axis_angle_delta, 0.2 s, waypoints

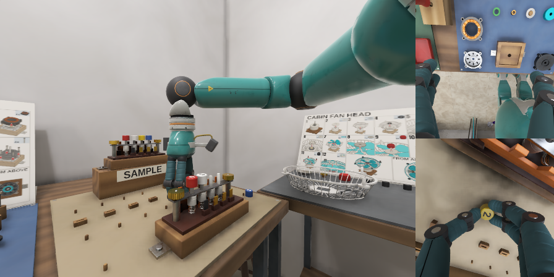R 452 -283 25, 0 0 -100, -50 86 0, 9, tips 0 -13 145, 12 13 146, -12 13 146. L 423 285 272, 0 0 -100, 0 -100 0, 126, tips 0 75 145, 12 -74 147, -12 -74 147. Base. Head -46 1. Camera 160 -65 164, 70 -72 -2, -72 -70 0

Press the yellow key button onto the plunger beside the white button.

right position: 0.0 0.0 -0.4; rotation: 0.02 -0.83 -0.56 0.7; gripper: 0.0; thumb: 0.0 1.7 -0.8; index: 0.0 -1.4 -0.6; middle: 0.0 -1.5 -0.6
left position: 0.0 -0.1 0.0
base: 0.0 0.0 0.0
head: 0.1 0.1
